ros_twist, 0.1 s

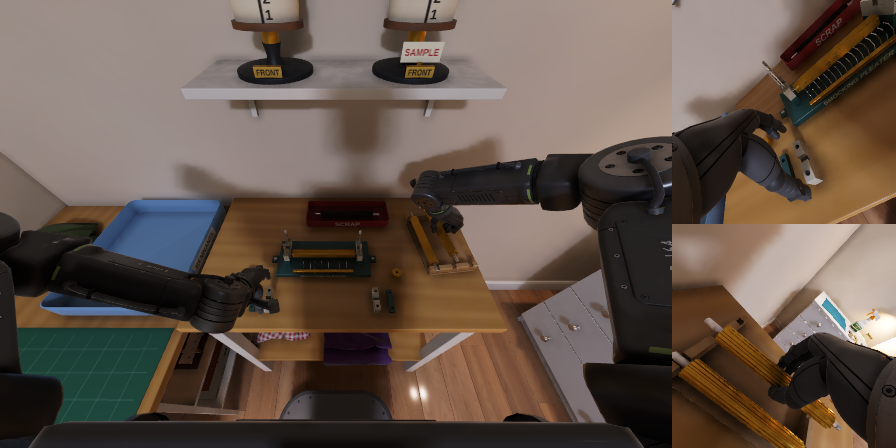R 561 -310 70, 0 0 -100, 14 -99 0, 17, tips 13 23 104, 19 53 105, 5 53 105, -8 34 50, -18 33 45. L 369 182 54, 0 0 -100, -100 -8 0, 74, tips 13 4 104, 20 -83 105, 5 -83 105, -8 -34 56, -18 -33 50. Base. Head 0 49. Camera 133 -1 587, 66 0 -75, 0 -100 0

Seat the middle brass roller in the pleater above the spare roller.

right_twist: {linear: {x: -0.034, y: 0.184, z: 0.068}, angular: {x: 0.00, y: -0.01, z: 0.72}}
right_gripper: {position: 0.002}
right_thumb: {thumb_x: 0.000, thumb_y: 0.000, thumb_z: 0.000}
right_index: {index_x: 0.000, index_y: 0.000, index_z: 0.000}
right_middle: {middle_x: 0.000, middle_y: 0.000, middle_z: 0.000}
right_ring: {ring_x: 0.000, ring_y: 0.000, ring_z: 0.000}
right_little: {little_x: 0.000, little_y: 0.000, little_z: 0.000}
left_twist: {linear: {x: 0.000, y: 0.000, z: 0.000}, angular: {x: 0.00, y: 0.00, z: 0.00}}
left_gripper: {position: 0.075}
left_thumb: {thumb_x: 0.000, thumb_y: 0.000, thumb_z: 0.000}
left_index: {index_x: 0.000, index_y: 0.000, index_z: 0.000}
left_middle: {middle_x: 0.000, middle_y: 0.000, middle_z: 0.000}
left_ring: {ring_x: 0.000, ring_y: 0.000, ring_z: 0.000}
left_little: {little_x: 0.000, little_y: 0.000, little_z: 0.000}
cmd_vel: {linear: {x: 0.000, y: 0.000}, angular: {z: 0.00}}
head: {pan: 0.00, tilt: 0.00}
